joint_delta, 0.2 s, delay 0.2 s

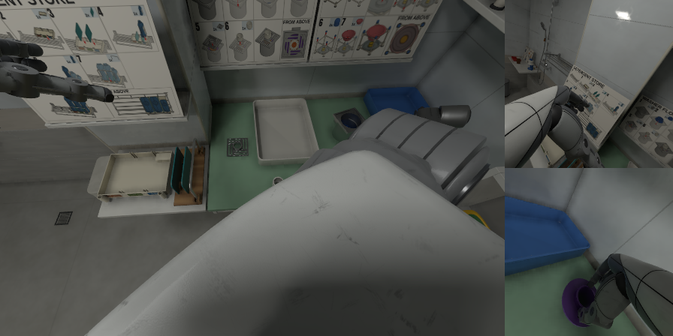R joints -21 51 42 37 30 -40 40, -24 -985 72, -1 0 -100, -17 -98 0, 24, tips 14 22 134, 16 78 136, 7 47 71, -11 45 63. L joints 148 60 -99 144 -115 56 -4, 403 -21 634, 27 -76 -59, -94 -34 0, 104, tips 9 10 133, 25 -112 135, 7 -113 135, -11 -113 131. Torso joints 920. Base. Camera 100 -47 780, 35 -32 -88, -67 -74 0

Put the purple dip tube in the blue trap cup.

R444443534723423366595486t501514498i501487498m500501496r500501498 L499501499500499499499500 B500500500
